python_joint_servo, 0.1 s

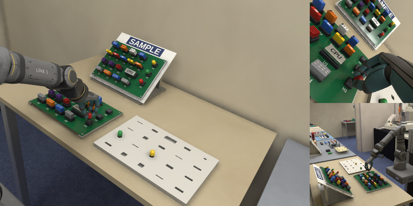R joints 2 -3 16 122 -20 24 29, 473 87 41, 3 0 -100, 100 -1 3, 6, tips 13 30 104, 21 47 105, 5 51 105. Torso joints 428. Base. Camera -52 -471 581, 74 43 -52, 57 -81 14
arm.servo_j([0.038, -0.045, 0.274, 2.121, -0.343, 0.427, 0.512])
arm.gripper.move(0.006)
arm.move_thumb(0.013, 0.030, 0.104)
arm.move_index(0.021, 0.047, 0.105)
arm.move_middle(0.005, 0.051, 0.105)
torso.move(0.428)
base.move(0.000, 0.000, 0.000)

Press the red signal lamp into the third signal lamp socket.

arm.servo_j([0.038, -0.047, 0.274, 2.128, -0.349, 0.416, 0.513])
arm.gripper.move(0.000)
arm.move_thumb(0.015, 0.048, 0.097)
arm.move_index(0.018, 0.038, 0.102)
arm.move_middle(0.005, 0.040, 0.100)
